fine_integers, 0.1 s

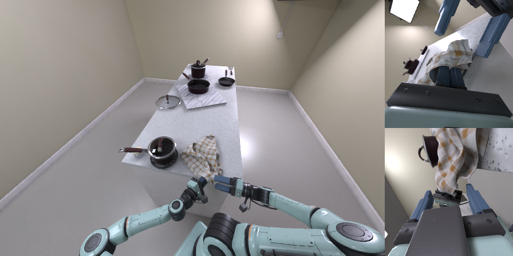R 102 -354 966, 92 36 -17, -16 -6 -99, 76. L 160 -354 954, 0 -99 -14, -47 12 -87, 6. Camera 10 -61 1623, 48 -54 -69, -75 -67 0
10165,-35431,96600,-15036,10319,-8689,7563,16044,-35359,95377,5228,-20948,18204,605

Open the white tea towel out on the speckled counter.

12920,-34311,96802,-15040,10332,-8695,7563,16100,-35365,95394,5233,-20945,18203,12
